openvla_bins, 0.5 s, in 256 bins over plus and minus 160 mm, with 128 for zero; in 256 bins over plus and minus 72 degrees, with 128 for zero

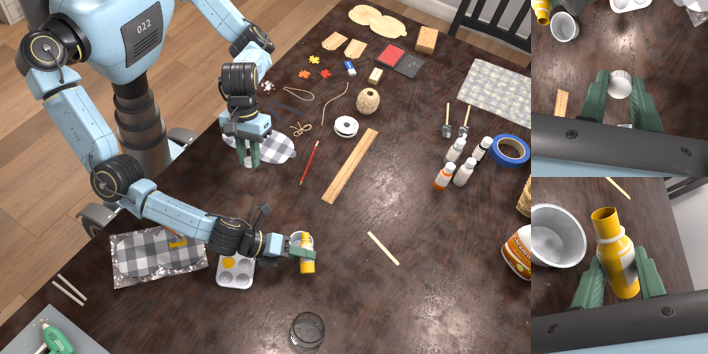R 98 188 1177, 90 26 35, 41 -21 -89, 32. L -38 -40 1163, 8 81 58, -86 -24 45, 24. Camera 1885, 4 -58 -81

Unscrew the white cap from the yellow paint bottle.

128 130 130 96 129 126 61 128 128 128 128 128 128 0
